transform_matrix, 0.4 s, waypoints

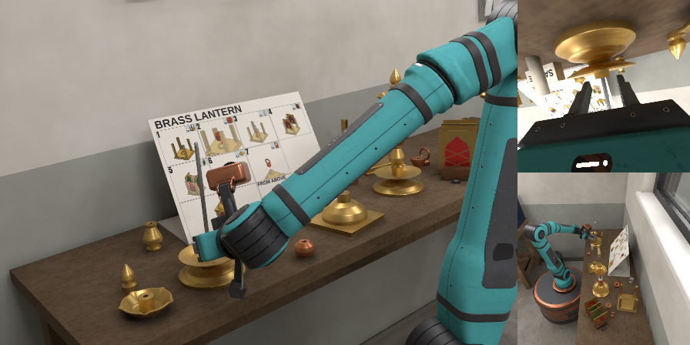R 344 332 72, 92 -1 -39, 1 100 0, 46. Camera -636 690 516, 86 -42 -29, -46 -89 -9
matrix: -0.392 0.006 0.920 0.344 0.003 1.000 -0.006 0.332 -0.920 0.001 -0.392 0.072; gripper: 0.046

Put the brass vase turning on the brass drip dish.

matrix: -0.400 0.173 0.900 0.329 0.069 0.985 -0.159 0.375 -0.914 -0.002 -0.406 0.097; gripper: 0.070
